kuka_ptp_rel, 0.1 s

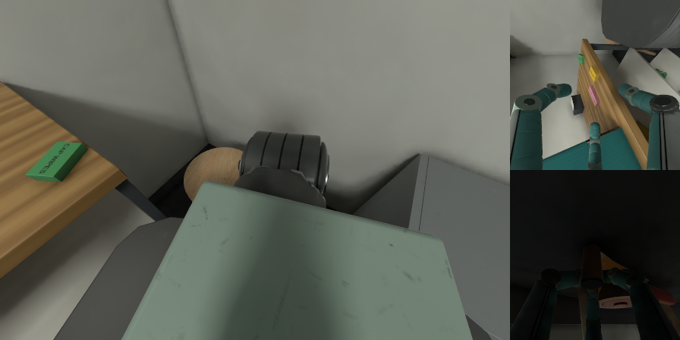R joints -8 31 -58 41 -21 -32 102, 110 -474 33, 22 -39 -90, 97 -2 24, 3, tips 0 -9 140, 4 10 141, -8 0 141. L joints 95 86 -60 128 -56 68 162, 331 211 902, 23 -88 -42, -58 22 -78, 79, tips 0 48 147, 41 -23 146, -41 -24 147. Torso joints 22. Base. Head -75 54. Camera 41 -69 1047, 15 -56 -81, -96 -27 0

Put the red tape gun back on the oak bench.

R: PTP_REL {A1 -0.20, A2 -0.17, A3 0.06, A4 0.09, A5 -0.50, A6 -0.23, A7 0.26}
R: GRIP(19.8)
L: GRIP(79.5)
